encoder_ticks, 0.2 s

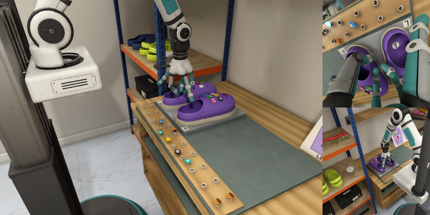R joints 0 32 121 0 27 -13, 503 5 126, 0 0 -100, 98 22 0, 24, tips 0 -20 147, 110 -36 132, 12 16 147, -12 16 146, -110 -36 132. Torso joints 823. Base. Camera 84 -767 541, 34 80 -49, 91 -41 -5
2043,2412,3420,2052,2358,1905,24,0,-20,147,110,-36,132,12,16,147,-12,16,146,-110,-36,132,823,0,0,2048

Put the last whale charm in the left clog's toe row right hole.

2069,2382,3515,2050,2292,2052,24,0,-20,147,114,-37,128,12,17,147,-12,16,147,-114,-37,128,823,0,0,2048
